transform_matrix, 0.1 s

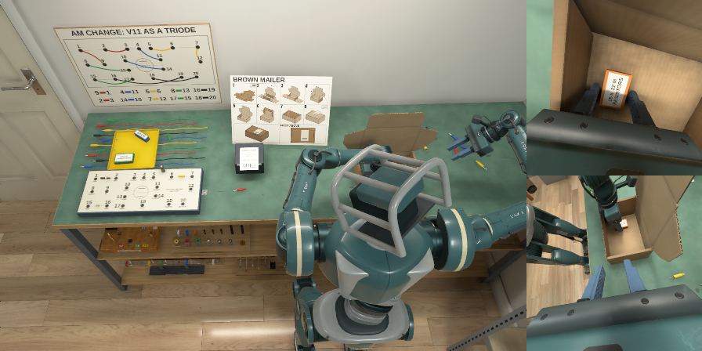R 436 -382 224, -1 67 -74, 100 1 -1, 35. L 467 -133 22, 18 0 -98, 0 -100 1, 52. Base. Camera -419 297 1360, 57 1 -82, -2 -100 -2
right matrix: 0.000 1.000 -0.010 0.436 0.744 0.006 0.669 -0.382 0.669 -0.007 -0.744 0.224; gripper: 0.035
left matrix: 0.984 0.005 0.178 0.467 0.006 -1.000 -0.004 -0.133 0.178 0.005 -0.984 0.022; gripper: 0.052
base: 0.000 0.000 0.000

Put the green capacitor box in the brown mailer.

left matrix: 0.984 0.005 0.179 0.466 0.006 -1.000 -0.004 -0.133 0.179 0.005 -0.984 0.036
